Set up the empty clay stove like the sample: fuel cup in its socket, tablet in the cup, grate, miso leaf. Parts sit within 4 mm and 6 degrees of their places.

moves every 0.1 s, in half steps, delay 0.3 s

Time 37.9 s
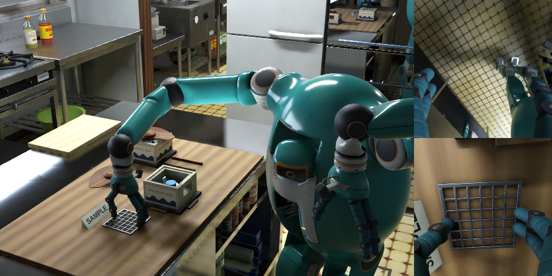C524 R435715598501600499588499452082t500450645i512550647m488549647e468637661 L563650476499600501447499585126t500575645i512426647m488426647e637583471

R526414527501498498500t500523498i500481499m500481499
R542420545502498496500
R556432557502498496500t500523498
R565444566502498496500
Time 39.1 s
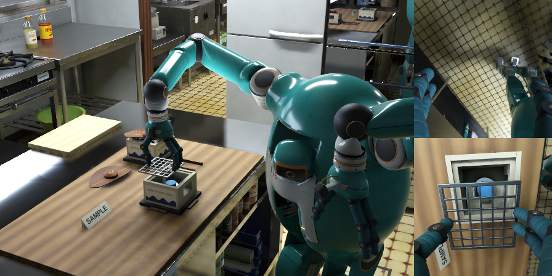C524 R463682627504600501590497456082t500450646i512549647m488549647e493605693 L563649476499600501447499585126t500575645i512426647m488426647e638583471

R501502503
hold
hold
R500508500
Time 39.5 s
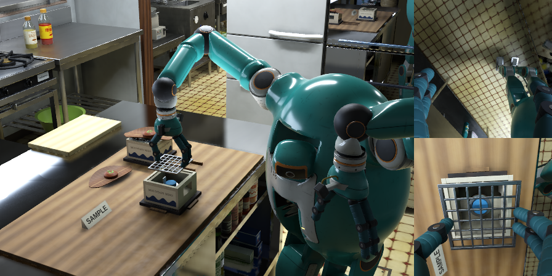C524 R467683631505600501590496456082t500450646i512549647m488549647e496603694 L563649476499600501447499585126t500575645i512426647m488426647e638583471

R500516500
R500528500
R500536500
R500532500
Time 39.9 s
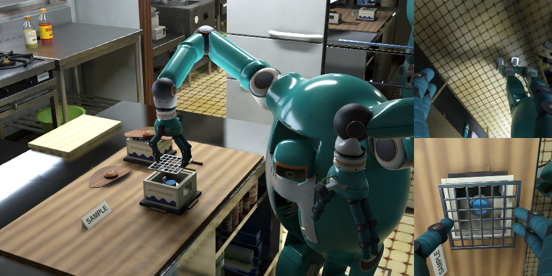C524 R467684631505600501590496456082t500450646i512549647m488549647e495603694 L563649476499600500447499585126t500575645i512426647m488426647e638583471

R499524502
R500516500
R498510499
R494506499
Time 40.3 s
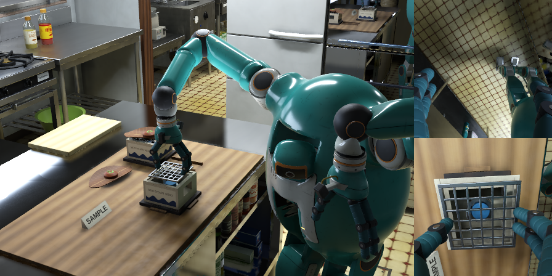C524 R467691631505600501590496456082t500450646i512549647m488549647e493606694 L563649476499600500447499585126t500575645i512426647m488426647e638583471

R492504498499498502500
R496504498497498505500
R500506500496500507500
R500504500497500505500
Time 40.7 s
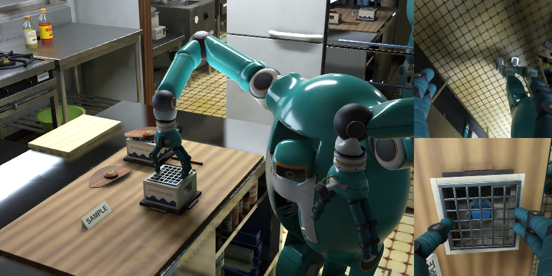C524 R466693631505600501590496456082t500450646i512549647m488549647e492607693 L563649476499600500447499585126t500575645i512426647m488426647e638583471

R500502500
hold
hold
R499500502500500500500t500519499i500485500m500485500
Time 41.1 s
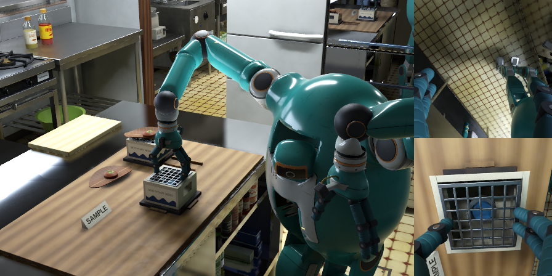C524 R466694631501600499590499456082t500450646i512549647m488549647e493606694 L563650476499600501447499585126t500575645i512426647m488426647e638583471

Rt500504503i500498502m500498502
R500498500t500488501i500513501m500513501
R500496500t500483500i500517500m500518500
R499490502t500480497i500517498m500517498
R494480503t500487498i500509498m500509498
R476474517500502500500t500494499m500503499
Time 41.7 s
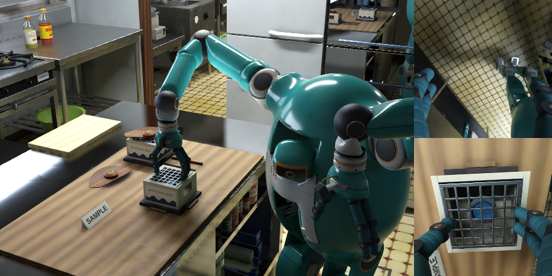C524 R466693631501600499590499456100t500442647i512559648m488559648e494606694 L563650476499600501447499585126t500575645i512426647m488426647e638583471

R453472534i500501500
R434482549500504500500t500501500
R423494557500506500500
R418502561500508500500
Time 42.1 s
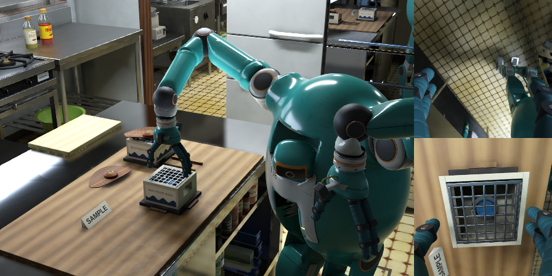C524 R461688635501600499590499456120t500430645i512568646m488568647e496603695 L563649476499600500447499585126t500575645i512426647m488426647e638583471

R418506561500508500500
R418510561502508501500
R418514561502508501500
R418518561502508501500
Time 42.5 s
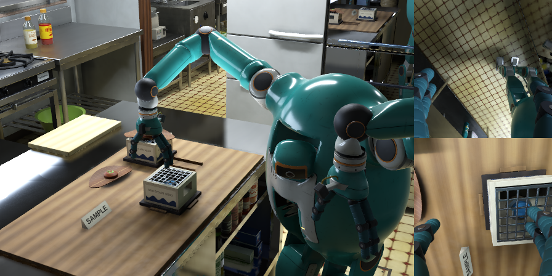C524 R446688646501600499587498451119t500431645i512568647m488568647e495604695 L563650476499600501447499585126t500575645i512426647m488426647e638583471

R419522559502508501500e470532480
R422526558502508501500e466534475
R424526555501506503500e465538472
R437528546501506503500
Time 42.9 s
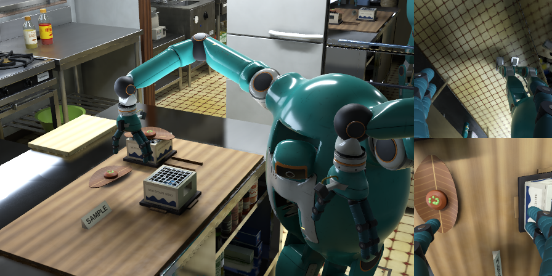C524 R428691659502600499584498446119t500431645i512568647m488568647e489611692 L563649476499600500447499585126t500575645i512426647m488426647e638584471

R452530536
R470524523
R484518510
R494510503
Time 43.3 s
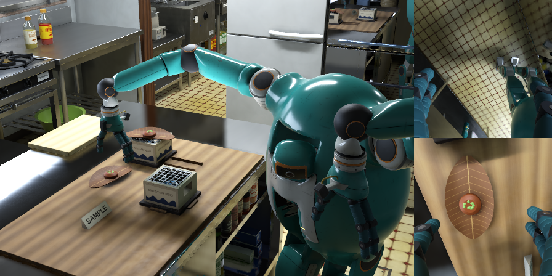C524 R412698671502600499582498442119t500431645i512568647m488568647e482620686 L563650476499600500447499585126t500575645i512426647m488426647e638583471

hold
R500500500500502500500
hold
hold
